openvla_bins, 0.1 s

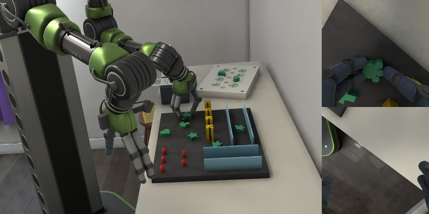R -78 123 894, 10 90 43, 63 28 -73, 126, tips 0 -75 146, 12 74 147, -12 74 147. L 92 23 1392, 11 90 42, 87 -29 41, 22, tips 0 19 144, 12 -20 146, -12 -20 146. Base. Camera 656, -11 -90 -42

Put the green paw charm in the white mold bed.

128 128 128 128 128 128 255 128 128 128 128 128 128 128 128 128 128 121 125 128 126 127 14 128 128 128 128 128 128 128 128 128 128 128 128
